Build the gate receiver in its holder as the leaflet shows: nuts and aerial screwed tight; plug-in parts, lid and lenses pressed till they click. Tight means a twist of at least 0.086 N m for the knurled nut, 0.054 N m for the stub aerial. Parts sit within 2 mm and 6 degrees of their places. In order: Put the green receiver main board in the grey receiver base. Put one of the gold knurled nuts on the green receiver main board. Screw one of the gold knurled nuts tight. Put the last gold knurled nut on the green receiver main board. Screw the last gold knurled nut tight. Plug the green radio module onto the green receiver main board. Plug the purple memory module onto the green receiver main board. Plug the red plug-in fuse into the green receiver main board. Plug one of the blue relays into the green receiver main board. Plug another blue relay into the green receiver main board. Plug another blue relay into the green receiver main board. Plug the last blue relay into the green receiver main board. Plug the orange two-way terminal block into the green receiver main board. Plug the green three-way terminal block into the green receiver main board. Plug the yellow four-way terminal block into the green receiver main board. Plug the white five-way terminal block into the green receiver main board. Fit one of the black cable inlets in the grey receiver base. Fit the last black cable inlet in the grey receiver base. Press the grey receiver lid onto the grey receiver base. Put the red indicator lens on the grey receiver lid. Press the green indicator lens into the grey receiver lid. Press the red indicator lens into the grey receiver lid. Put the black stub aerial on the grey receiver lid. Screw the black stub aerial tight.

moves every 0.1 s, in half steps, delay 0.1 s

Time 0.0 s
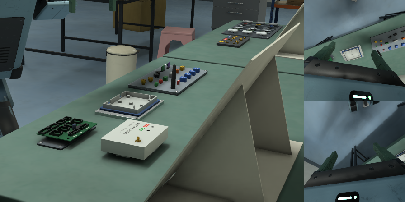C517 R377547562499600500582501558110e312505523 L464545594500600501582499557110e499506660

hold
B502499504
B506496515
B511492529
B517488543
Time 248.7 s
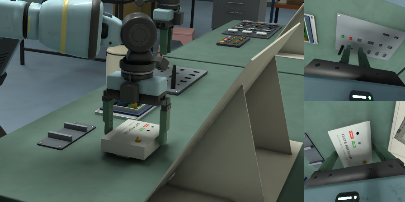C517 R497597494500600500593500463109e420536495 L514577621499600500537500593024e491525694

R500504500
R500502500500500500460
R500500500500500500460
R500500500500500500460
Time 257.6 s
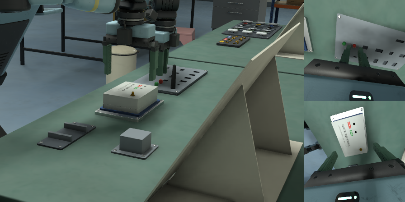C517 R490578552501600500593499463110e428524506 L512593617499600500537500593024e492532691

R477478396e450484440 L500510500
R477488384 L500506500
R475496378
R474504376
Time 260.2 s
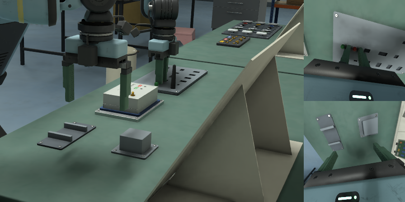C517 R477578491500600500593500463110e401526480 L512598617500600500537500593024e493534690

L500502500
L500500500500500500476
hold
hold
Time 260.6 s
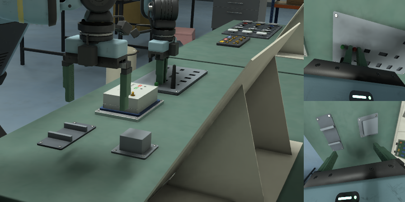C517 R477578491500600500593500463110e401526480 L512598617500600500537500593011e493535690

hold
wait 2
L500492500
L500482500
L500470498
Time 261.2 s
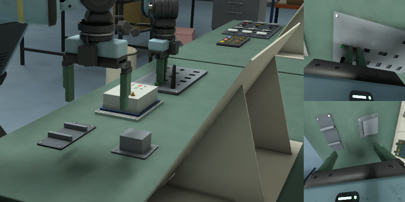C517 R477578491500600500593500463110e401526480 L512596617500600500537500593010e493534690

L497462494
L493458479
L491456463
L487454445e510472450
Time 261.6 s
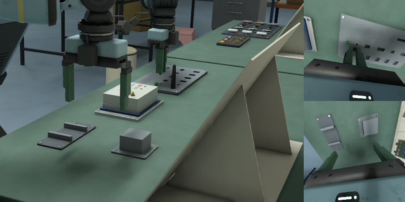C517 R477578491500600500593500463110e401526480 L511588613500600500537500593010e493530687

L483452428e510468436
L479452412e508472420
L478456402e505474409
L475468398
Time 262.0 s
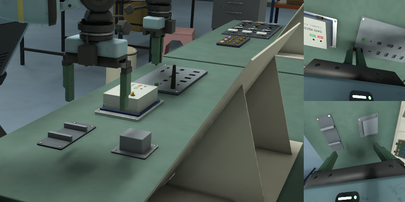C517 R477578491500600500593500463110e401526480 L507577595500600501537499593010e495524670

L475480400
L479500414
L483516430498500500500
L488526451
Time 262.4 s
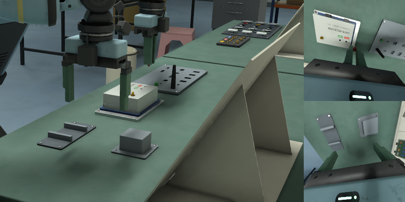C517 R477578491500600500593500463110e401526480 L503576575500600501537499593010e494524651

L492532471
L496530486
L500524496
L500516500
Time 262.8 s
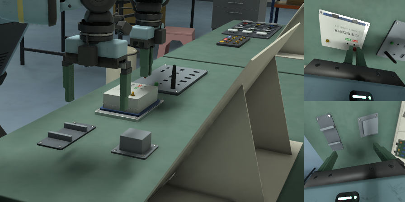C517 R477578491500600500593500463110e401526480 L502582571500600500537500593010e493527647

L500510502
L500506500
L500504500
hold
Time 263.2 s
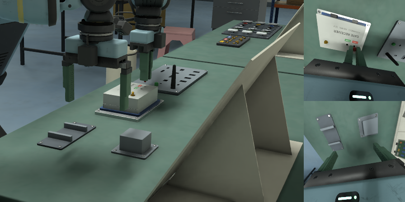C517 R477578491500600500593500463110e401526480 L502584571500600500537500593010e493528647

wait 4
L500504500
L502508498
L502510498
L500508498
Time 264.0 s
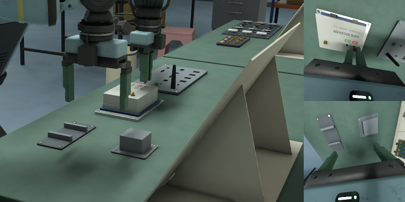C517 R477578491500600500593500463110e401526480 L502585571500600500537500593010e494528647

L500508500
L500506500
L500506500
L500506500
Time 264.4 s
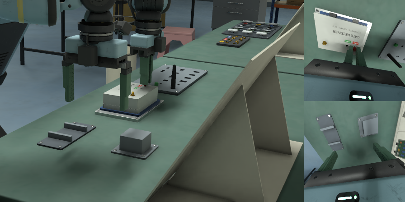C517 R477578491500600500593500463110e401526480 L502587571500600500537500593010e494529647

L500508500
L500508500
L500506500
L500506500
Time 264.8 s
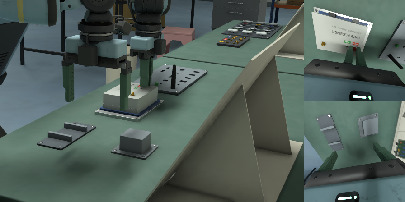C517 R477578491500600500593500463110e401526480 L502588571500600500537500593010e494530647

hold
hold
L498512500
L498518500
L498520500
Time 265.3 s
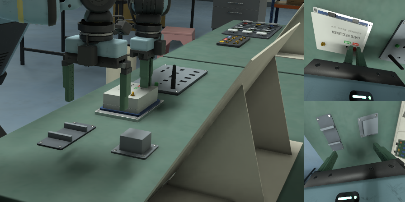C517 R477578491500600500593500463110e401526480 L502588571501600500537500593010e494530647

L500522500
hold
L500520500
L500510500
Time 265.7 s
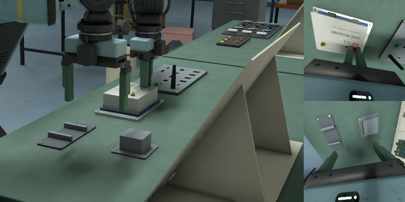C517 R477578491500600500593500463110e401526480 L502589571501600500537500593010e494530647

L500500500
L500496500
L500494500
hold
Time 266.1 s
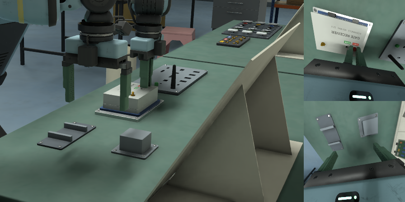C517 R477578491500600500593500463110e401526480 L502588571500600500537499593010e494530647

L500494500
hold
hold
hold
L498502500
